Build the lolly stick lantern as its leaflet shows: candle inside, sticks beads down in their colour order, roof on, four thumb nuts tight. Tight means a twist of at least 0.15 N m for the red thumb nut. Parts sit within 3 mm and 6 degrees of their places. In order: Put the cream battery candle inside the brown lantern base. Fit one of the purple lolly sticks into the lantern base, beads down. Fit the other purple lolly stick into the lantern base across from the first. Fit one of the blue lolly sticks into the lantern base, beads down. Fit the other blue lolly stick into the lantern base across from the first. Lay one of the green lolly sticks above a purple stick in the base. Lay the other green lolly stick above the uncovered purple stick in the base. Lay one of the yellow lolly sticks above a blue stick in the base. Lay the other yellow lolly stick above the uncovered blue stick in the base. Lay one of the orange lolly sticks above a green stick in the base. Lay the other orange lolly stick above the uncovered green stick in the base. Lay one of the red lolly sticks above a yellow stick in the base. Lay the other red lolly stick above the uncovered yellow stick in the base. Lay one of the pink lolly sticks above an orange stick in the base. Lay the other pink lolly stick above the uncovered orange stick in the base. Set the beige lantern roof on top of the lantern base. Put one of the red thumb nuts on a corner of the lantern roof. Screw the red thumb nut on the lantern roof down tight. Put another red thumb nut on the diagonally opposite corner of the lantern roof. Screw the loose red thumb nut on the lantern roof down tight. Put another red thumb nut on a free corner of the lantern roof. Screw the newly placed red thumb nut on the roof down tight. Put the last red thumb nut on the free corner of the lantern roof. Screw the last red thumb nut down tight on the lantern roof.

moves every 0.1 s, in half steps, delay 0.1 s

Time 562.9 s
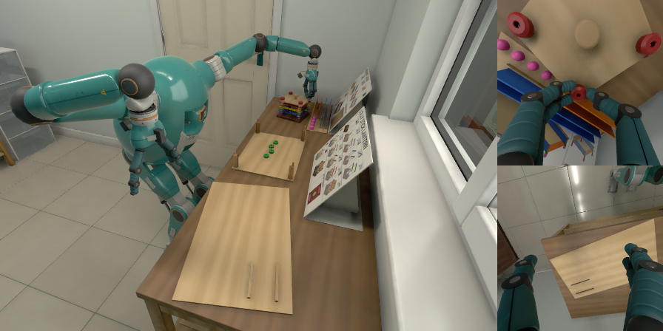C535 R444606390500600500544500590126t500425646i512574647m488574647e374569404 L590638628500600500480500598015t500516645i512486646m488484646e516571633

L502502498502612500500
L500502498502612500500
L500502498500612498500
L500502498500610500500
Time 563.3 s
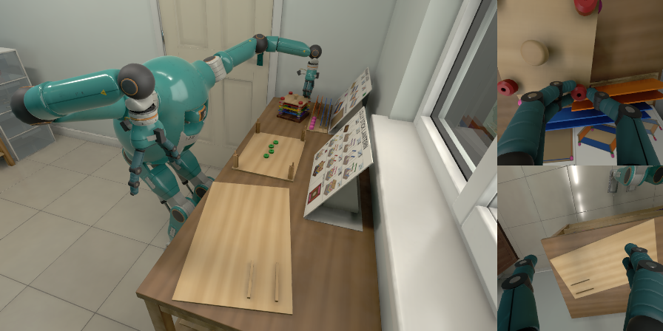C535 R444606390500600500544500590126t500425646i512574647m488574647e374569404 L591638628500600500560500580015t500517645i512486646m488484646e517572633

L500502498500612500500
L501502496500612500500
L501502496500612498500
L501502496500612498500
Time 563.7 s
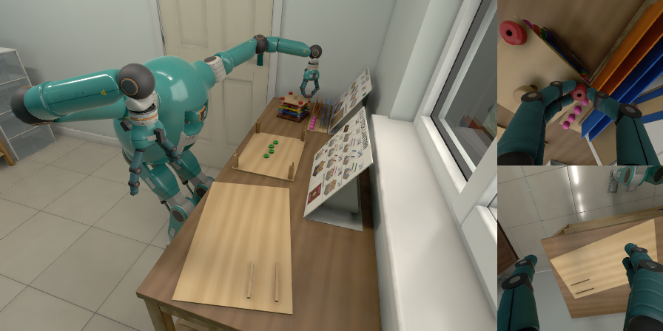C535 R444606390500600500544500590126t500425646i512574647m488574647e374569404 L591638628500600500598500519015t500517645i512486646m488484646e517573633

L499502496500612500500
L499502496502610500500e503496496
L499502496500610500500
L498502498500612500500
